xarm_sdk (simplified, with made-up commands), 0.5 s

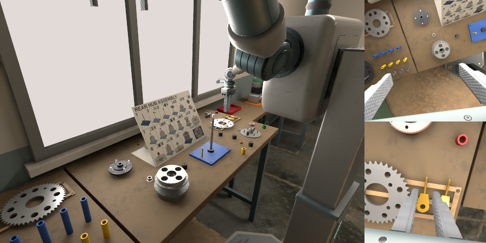R 640 -372 74, -1 1 -100, 18 -98 -1, 28. L 353 489 650, 0 0 -100, 0 -100 0, 128. Base. Camera -228 752 579, 71 -58 -40, -63 -78 1
right.set_servo_cartesian([640.2, -372.2, 74.4, -179.5, 0.5, 10.6])
right.set_gripper_position(184)
left.set_servo_cartesian([353.0, 488.9, 649.8, 179.8, 0.1, 0.0])
left.set_gripper_position(850)
base.move(0.0, 0.0, 0.0)

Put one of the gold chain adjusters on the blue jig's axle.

right.set_servo_cartesian([643.9, -376.3, 50.6, -179.7, -0.1, 10.7])
left.set_servo_cartesian([352.6, 489.6, 649.6, 179.8, 0.0, 0.0])
base.move(0.0, 0.1, 0.0)
